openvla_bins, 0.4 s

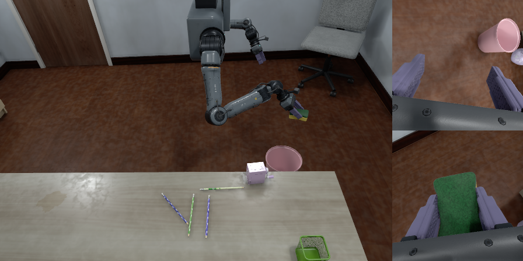R 571 -99 1587, 73 64 23, -38 66 -65, 54. L 483 -508 2104, 43 88 19, -41 38 -83, 94. Base. Camera 1768, -7 -71 -70

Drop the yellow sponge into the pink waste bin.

129 137 137 128 128 128 144 129 138 137 128 128 128 255 128 128 128
